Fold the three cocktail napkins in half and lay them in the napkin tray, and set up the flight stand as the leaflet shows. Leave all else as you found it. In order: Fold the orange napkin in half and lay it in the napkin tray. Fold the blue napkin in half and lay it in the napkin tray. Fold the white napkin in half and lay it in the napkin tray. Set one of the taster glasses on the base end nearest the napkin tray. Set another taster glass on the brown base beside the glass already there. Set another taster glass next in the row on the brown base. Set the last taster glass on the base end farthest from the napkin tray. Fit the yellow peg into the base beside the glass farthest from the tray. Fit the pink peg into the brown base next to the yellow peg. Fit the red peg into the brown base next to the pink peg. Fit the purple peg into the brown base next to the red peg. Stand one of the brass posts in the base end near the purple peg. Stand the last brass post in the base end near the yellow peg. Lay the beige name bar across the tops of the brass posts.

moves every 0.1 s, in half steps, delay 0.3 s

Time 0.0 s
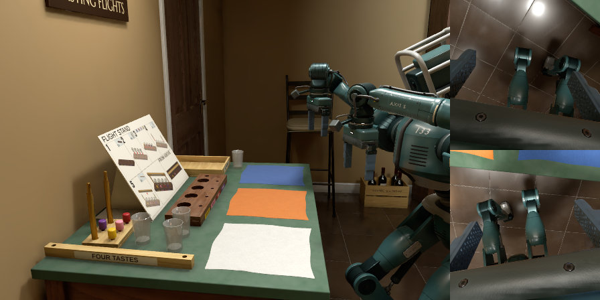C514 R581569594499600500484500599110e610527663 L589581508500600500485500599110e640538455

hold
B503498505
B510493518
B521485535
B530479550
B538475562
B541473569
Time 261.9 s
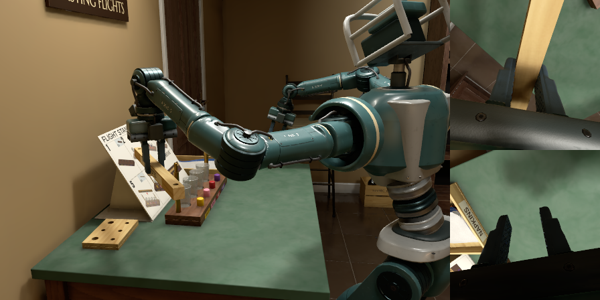C514 R548587651470595508592531475035e635523624 L453566476499600499591501541023e504544433

L510492549501520498500e486506522
Re500502500 L512490564501528498500e524348508
L511490568500530500500e494430520
L513486570499534502500e530320516
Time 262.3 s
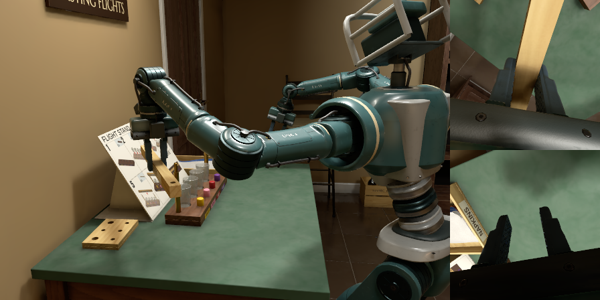C514 R548587651470595508592531475035e635523624 L454565481499600500594501534023e503544435

L515478578499540502500e496416528
L518476592499546502500e482436548
L519478594497546501500e471470562
L516490581500530500500
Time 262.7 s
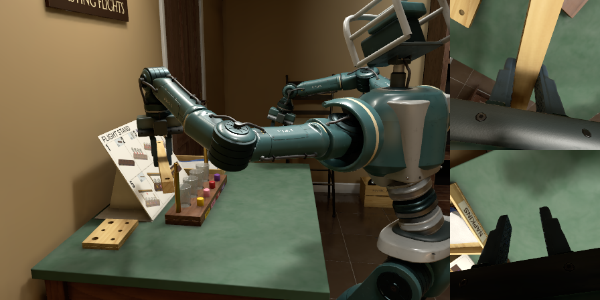C514 R548587651470595508592531475035e635523624 L456566494501600502599499516023e500538440

L510502570501514498500
L511500573502508501500
L511498573500504500500
L511498573500504500500
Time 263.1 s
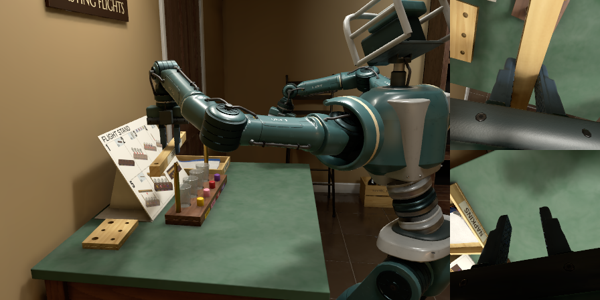C514 R548587652470595508592531475035e635523624 L459563510501600500600499493023e496534449

L511500573500504500500
L511500573502504501500
L510500570502506501500
L509500572500506500500
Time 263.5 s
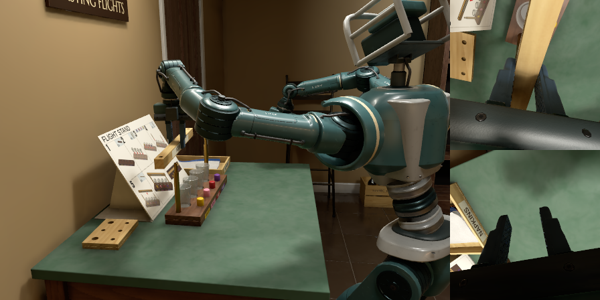C514 R548587651470595508592531475035e635523624 L461563527500600500599500489023e492530463

L511500573500504500500
L511500573500504500500
L512498571502504501500
L509504560500504500500
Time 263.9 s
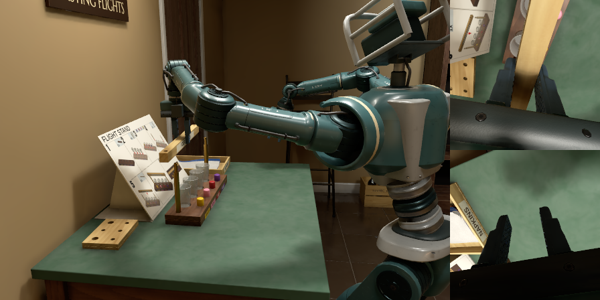C514 R548587652470595508592531475035e635523624 L463563542500600500599500486023e491527476

L506512546
L505518536
L506520532
L504520524e573344534
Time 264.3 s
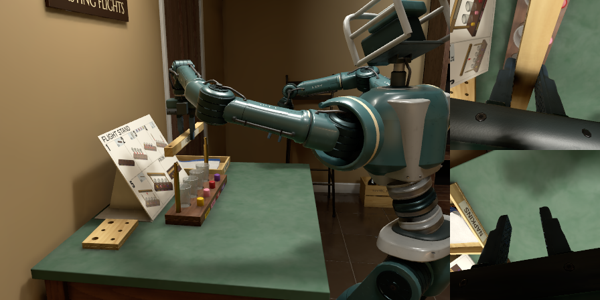C514 R548587652470595508592531475035e635523624 L465564554500600500599500483023e491526485

L501520510e558362517
L490508494502494504500
L478498482
hold
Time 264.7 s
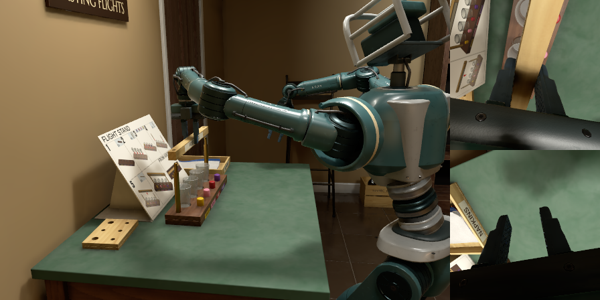C514 R548588652470595508592531475035e635523624 L469570562502600499598498479023e495519493

hold
hold
hold
hold
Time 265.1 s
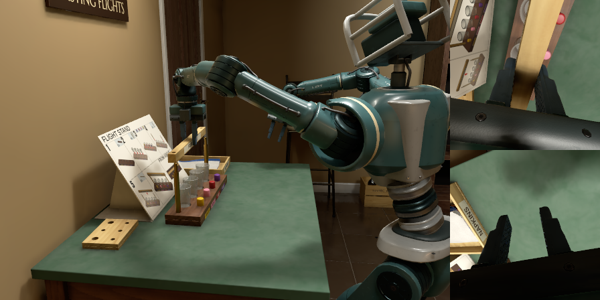C514 R547587651470595508592531475035e635523624 L466570559500600501599500483023e499510492

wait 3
L503502502
L506504506500502500500e496508502
L507506507500504500500e493512503
L507506507e493512503
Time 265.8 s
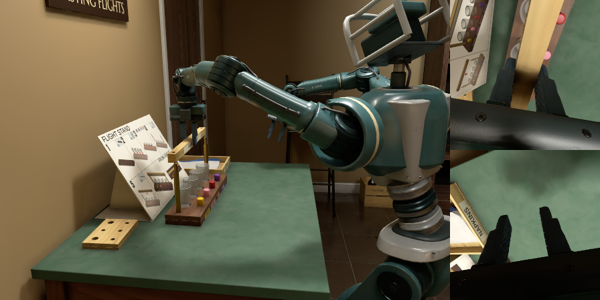C514 R548587652470595508592531475035e635523624 L466570559500600500599500483023e499510492

L507506507500504500500e494512501
L506504506e496510502
L503502502e497506501
hold
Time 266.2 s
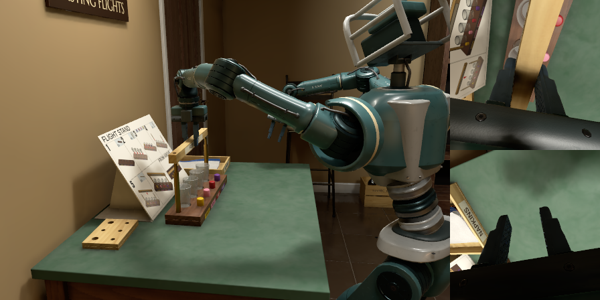C514 R548587652470595508592531475035e635523624 L468571561500600500598500481023e498512492

hold
hold
hold
L500502500
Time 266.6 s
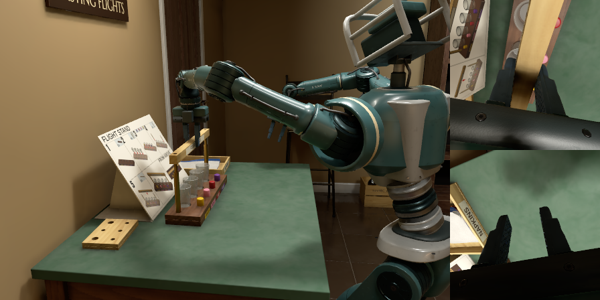C514 R548587652470595508592531475035e635523624 L468571562500600500598500480023e497513493

L501504503500502500500e494510501
L499504502e493514500
L500504500e494512499
L500504500
L500504500
L500504500
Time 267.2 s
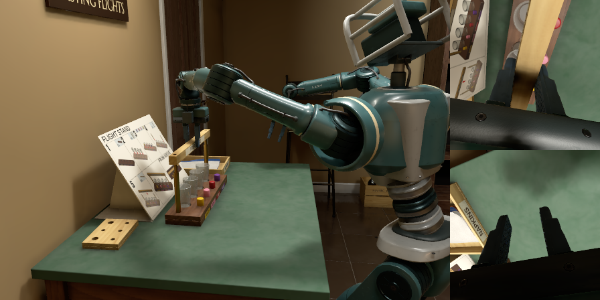C514 R548587652470595508592531475035e635523624 L468572562500600500598500479023e496515493

L500504500
L500504500
L500504500
L501504498
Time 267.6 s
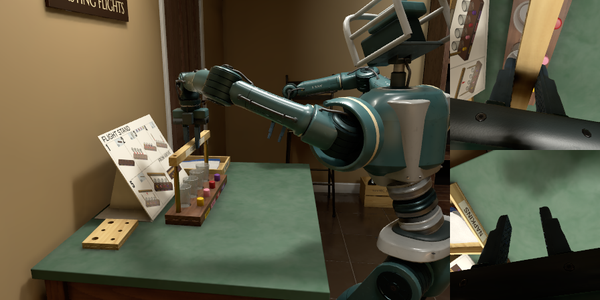C514 R548587652470595508592531475035e635523624 L468573562500600500598500479023e496516492

L501504498
L500504500
L500504500
hold
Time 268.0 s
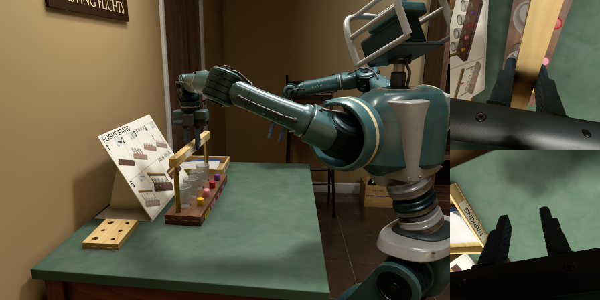C514 R548587652470595508592531475035e635523624 L468574562500600500598500479023e496516492

L500500500
hold
hold
hold
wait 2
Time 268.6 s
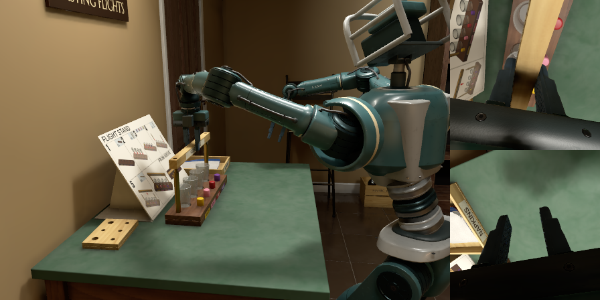C514 R548587652470595508592531475035e635523624 L468575562500600500598500479023e496517492

hold
L500498500
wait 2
L500500500
L500504500
L500506500
L500508500
L500506500
L500506500
L500506500
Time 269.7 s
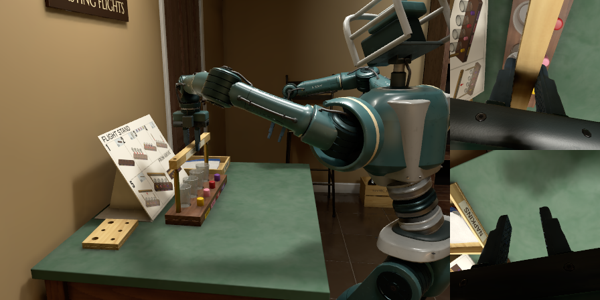C514 R548587652470595508592531475035e635523624 L468575562500600500598500479023e495517492

L500506500
L500506500
L500506500
L500508500
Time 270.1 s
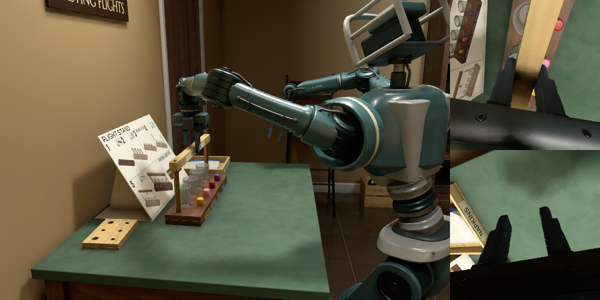C514 R548587652470595508592531475035e635523624 L468577562500600500598500479023e495517492

L500508500
L500506500
L500506500
L502508501
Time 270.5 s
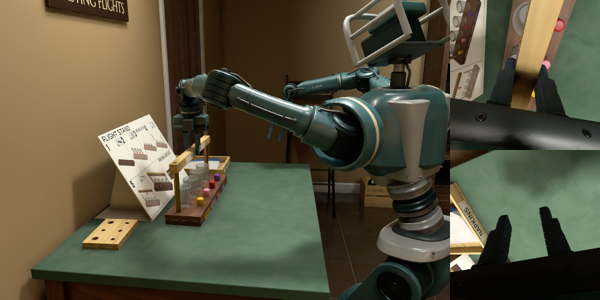C514 R548587652470595508592531475035e635523624 L468578562500600500598500479023e495518492

L500500500
hold
hold
hold
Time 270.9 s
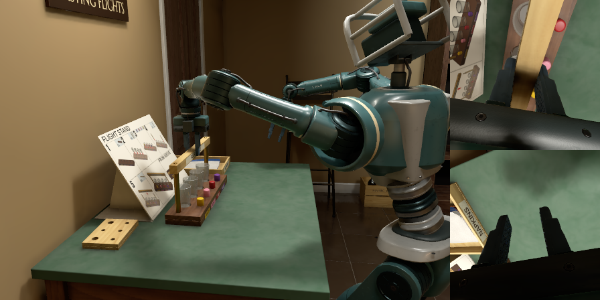C514 R548587651470595508592531475035e635523624 L468579562500600500598500479023e495518492

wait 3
L502506501
L502512501
L500516500
L500518500
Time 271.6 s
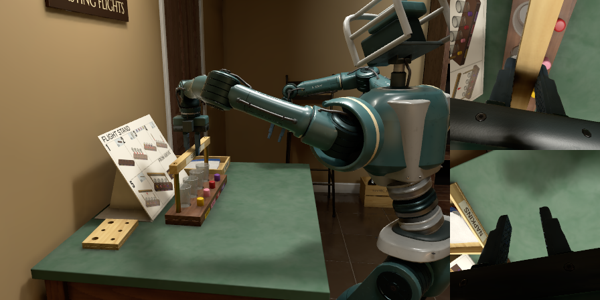C514 R548587652470595508592531475035e635523624 L468579562500600500598500479023e495518492

hold
L500520500
L498522499
hold
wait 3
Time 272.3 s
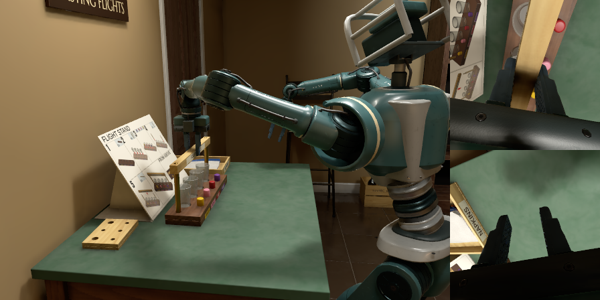C514 R548587651470595508592531475035e635523624 L468579562499600500598501479023e495519492

hold
hold
L498506499
L500510500
L500506500
L501504498498500499537
L500502500
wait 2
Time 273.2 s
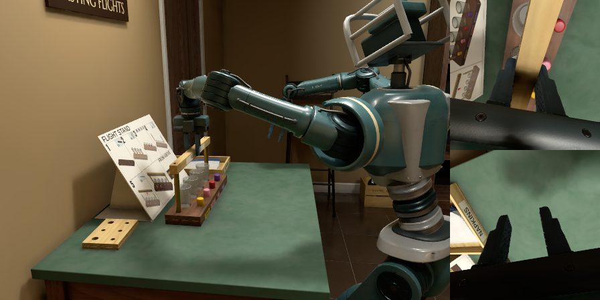C514 R548587651470595508592531475035e635523624 L468579562500600500598500479024e495519492

hold
hold
hold
hold
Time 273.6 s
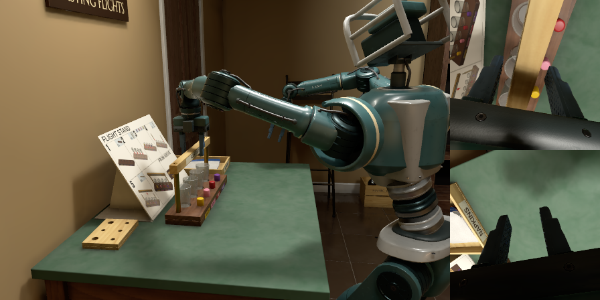C514 R548587652470595508592531475035e635523624 L468579562500600500598500479055e495519493

L500482500
L500462500
L500450500
L501452498
L500452500
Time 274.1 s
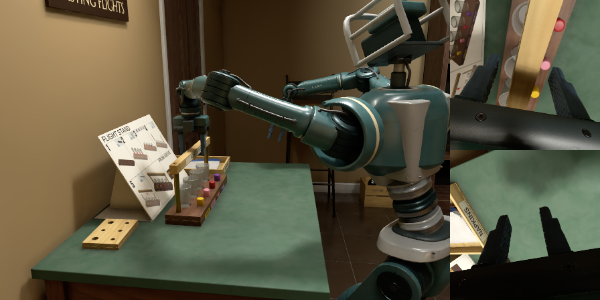C514 R548587652470595508592531475035e635523624 L468578562500600500598500479060e495519493

L500454496e510478499
L506464480500496500500
L509472463502492501500
L513476454502492501500
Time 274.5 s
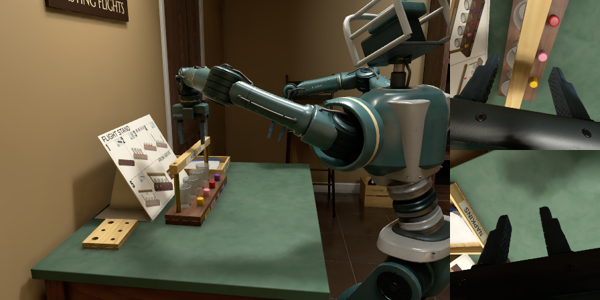C514 R548587652470595508592531475035e635523624 L468568562500600500598500479060e496515493

L512478451500492500500
L510486435500488500500
L504494418500484500500e500504417
L502498407500482500500
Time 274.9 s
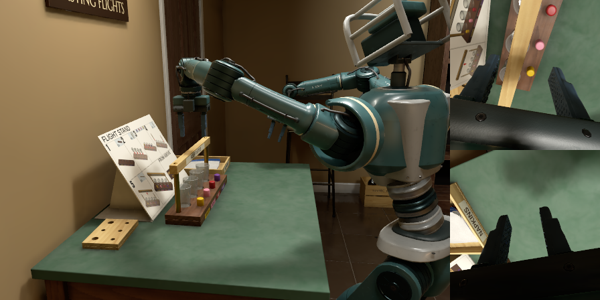C514 R548587651470595508592531475035e635523624 L470560554500600501599500484060e497512483

L503498405498482499500
L502500407498482499500
L503498408498482499500
L503498408498482499500
